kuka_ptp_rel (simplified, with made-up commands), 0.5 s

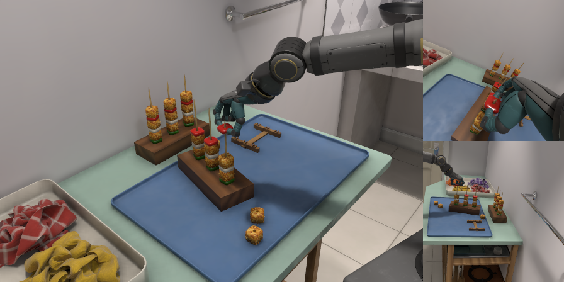R joints 30 4 65 101 -16 37 49, 464 264 175, 0 34 -94, 100 0 0, 13, tips 14 21 90, 15 56 91, 5 37 53. Torso joints 384. Base. Camera -141 634 578, 75 -42 -51, -51 -86 -5

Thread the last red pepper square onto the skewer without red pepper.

PTP_REL {A1 -3.95, A2 3.14, A3 -3.47, A4 5.38, A5 -8.11, A6 -6.34, A7 6.76}
GRIP(0.0)
SET_thumb({thumb_x 0.2, thumb_y 2.3, thumb_z -1.2})
SET_index({index_x 0.0, index_y -1.0, index_z -1.0})
SET_middle({middle_x 0.0, middle_y 1.0, middle_z 0.1})
